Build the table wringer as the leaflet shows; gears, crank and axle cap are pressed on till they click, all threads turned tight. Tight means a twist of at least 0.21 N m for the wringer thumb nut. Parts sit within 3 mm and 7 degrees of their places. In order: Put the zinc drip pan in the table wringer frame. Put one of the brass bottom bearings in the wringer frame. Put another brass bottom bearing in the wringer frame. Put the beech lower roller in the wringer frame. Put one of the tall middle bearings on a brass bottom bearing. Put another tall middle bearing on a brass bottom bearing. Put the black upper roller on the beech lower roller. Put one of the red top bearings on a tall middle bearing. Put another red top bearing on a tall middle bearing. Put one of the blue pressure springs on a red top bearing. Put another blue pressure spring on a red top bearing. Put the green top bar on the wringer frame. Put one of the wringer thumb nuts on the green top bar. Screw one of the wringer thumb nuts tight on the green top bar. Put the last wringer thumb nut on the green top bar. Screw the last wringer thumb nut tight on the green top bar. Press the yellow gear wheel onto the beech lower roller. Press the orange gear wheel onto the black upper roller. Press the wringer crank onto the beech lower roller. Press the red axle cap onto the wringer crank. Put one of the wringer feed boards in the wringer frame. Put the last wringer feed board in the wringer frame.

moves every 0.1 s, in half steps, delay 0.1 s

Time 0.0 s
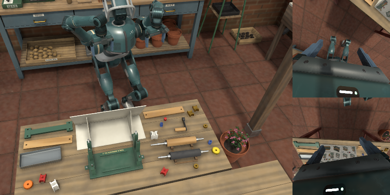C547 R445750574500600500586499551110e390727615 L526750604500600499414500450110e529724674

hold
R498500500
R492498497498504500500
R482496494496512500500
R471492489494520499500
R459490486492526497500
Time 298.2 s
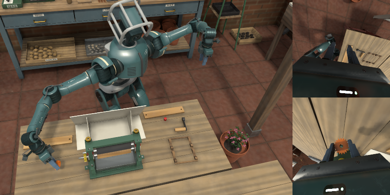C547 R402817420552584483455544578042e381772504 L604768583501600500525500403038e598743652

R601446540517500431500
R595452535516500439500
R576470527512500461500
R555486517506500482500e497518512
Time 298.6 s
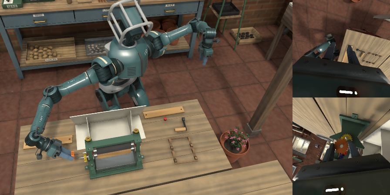C547 R422806428584554491476550583042e380777508 L604768583501600500525500403038e598742652

R529496509
R512500503500500498500
R502502500
hold
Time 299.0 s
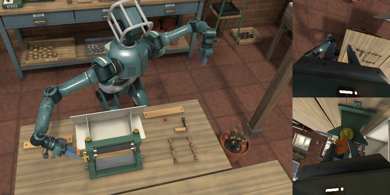C547 R427805429586551492478550584042e379779509 L604768583501600500525500403038e598742652

hold
R504502502504500500500
R508504503510500503500
R512504503512498503500
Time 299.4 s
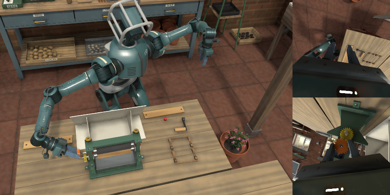C547 R428806430586551493478549585042e380779509 L604768583501600500525500403038e598742653

R512502503512498503500
R512502503508500503500
R510500503
R510500503
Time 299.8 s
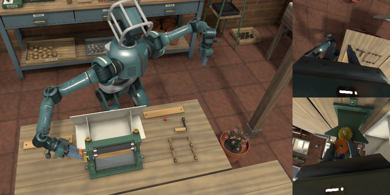C547 R430806430584553497477542588042e380777507 L604768583501600500525500403038e598742653

R512500503
R514500505
R516500506
R500500500
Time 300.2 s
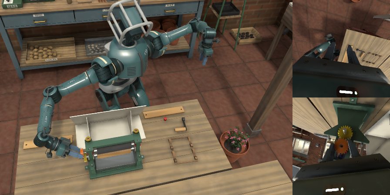C547 R432806431585553497477542588042e380777508 L604768583501600500525500403038e598742652

hold
hold
hold
hold
hold
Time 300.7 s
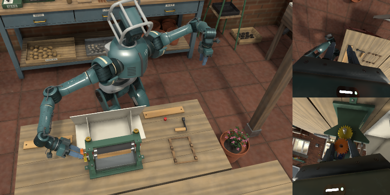C547 R432806431585553497477542588042e380777508 L604768583501600500525500403038e598742653

hold
R504502500
R506502501
R508502503
R508502503
hold
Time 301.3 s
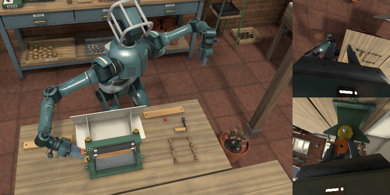C547 R433806431585553497477542588042e380777508 L604768583501600500525500403038e598742652

R504502500
R504502500
R506502501
hold
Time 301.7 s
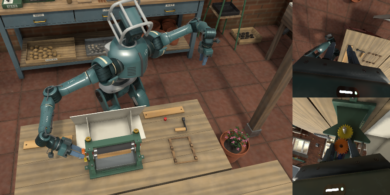C547 R433806431585553497477542588042e380777508 L604768583501600500525500403038e598742652

R504502500
R504502500
R506502501
hold
